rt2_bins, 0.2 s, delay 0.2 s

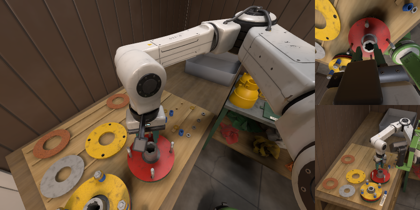R 636 -2 963, 0 0 -100, -68 -74 0, 35. Base. Camera 493 130 1300, 44 -56 -70, -79 -62 0

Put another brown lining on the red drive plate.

0 162 114 124 128 128 106 130 128 128 128
